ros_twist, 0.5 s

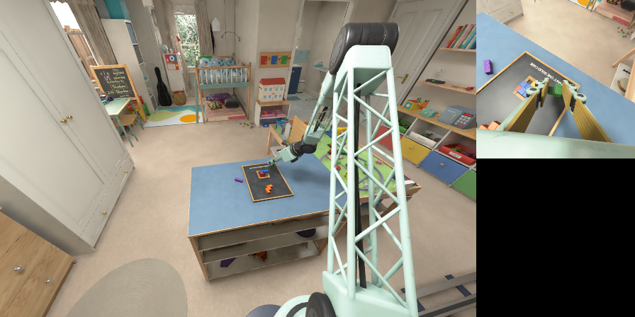R 887 -219 93, 56 29 -78, 47 -88 1, 37. Camera 65 193 817, 77 -15 -62, -19 -98 0

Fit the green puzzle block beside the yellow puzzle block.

twist: {linear: {x: -0.030, y: 0.073, z: 0.076}, angular: {x: 0.03, y: -0.02, z: -0.61}}
gripper: {position: 0.001}
